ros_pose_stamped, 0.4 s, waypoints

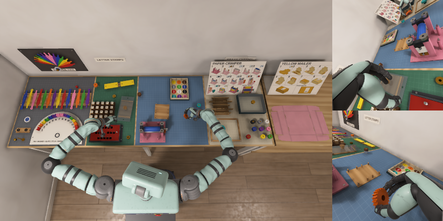R 571 -263 120, -22 46 -86, 95 31 -7, 30, tips 13 17 104, 21 60 105, 5 59 105. L 489 268 199, 0 1 -100, -77 64 0, 38, tips 13 -14 104, 20 -64 105, 5 -64 105. Base. Camera 103 -98 1420, 37 -1 -93, -1 -100 0
right_pose: {position: {x: 0.5713, y: -0.2634, z: 0.1200}, orientation: {x: -0.575, y: -0.774, z: -0.126, w: 0.234}}
right_gripper: {position: 0.0303}
right_thumb: {thumb_x: 0.0126, thumb_y: 0.0166, thumb_z: 0.1044}
right_index: {index_x: 0.0207, index_y: 0.0603, index_z: 0.1051}
right_middle: {middle_x: 0.0046, middle_y: 0.0587, middle_z: 0.1049}
left_pose: {position: {x: 0.4893, y: 0.2683, z: 0.1990}, orientation: {x: -0.422, y: 0.906, z: 0.003, w: 0.001}}
left_gripper: {position: 0.0377}
left_thumb: {thumb_x: 0.0127, thumb_y: -0.0140, thumb_z: 0.1044}
left_index: {index_x: 0.0200, index_y: -0.0644, index_z: 0.1055}
left_middle: {middle_x: 0.0051, middle_y: -0.0642, middle_z: 0.1054}
base: {forward: 0.0000, left: 0.0000, turn_left: 0.000}

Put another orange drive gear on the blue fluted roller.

right_pose: {position: {x: 0.5309, y: -0.2171, z: 0.1268}, orientation: {x: -0.607, y: -0.660, z: -0.236, w: 0.374}}
right_gripper: {position: 0.0156}
right_thumb: {thumb_x: 0.0157, thumb_y: 0.0432, thumb_z: 0.0963}
right_index: {index_x: 0.0188, index_y: 0.0460, index_z: 0.1012}
right_middle: {middle_x: 0.0047, middle_y: 0.0476, middle_z: 0.1009}
left_pose: {position: {x: 0.4891, y: 0.2683, z: 0.1991}, orientation: {x: -0.422, y: 0.906, z: 0.003, w: 0.001}}
left_gripper: {position: 0.0376}
left_thumb: {thumb_x: 0.0131, thumb_y: -0.0140, thumb_z: 0.1042}
left_index: {index_x: 0.0200, index_y: -0.0643, index_z: 0.1055}
left_middle: {middle_x: 0.0052, middle_y: -0.0642, middle_z: 0.1054}
base: {forward: -0.0001, left: 0.0001, turn_left: 0.000}
